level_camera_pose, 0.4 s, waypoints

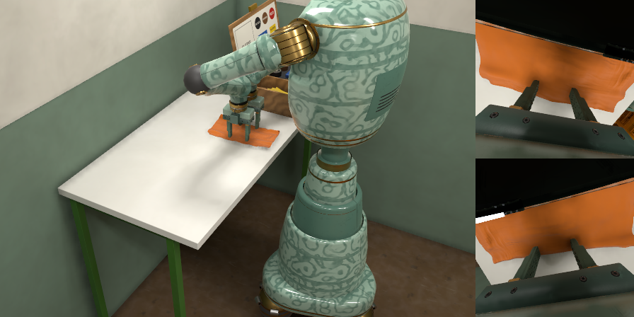R 41 1060 1766, 0 100 -1, -92 1 40, 60. L 0 1061 1678, 0 100 0, 92 0 -40, 60. Base. Camera 1075, 0 57 82, 100 0 0
R510765691500600499408501540060 L500765670500600500592500460060 B500500500

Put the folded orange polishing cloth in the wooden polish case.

R510766691500600499408501540060 L500766669499600500591500459060
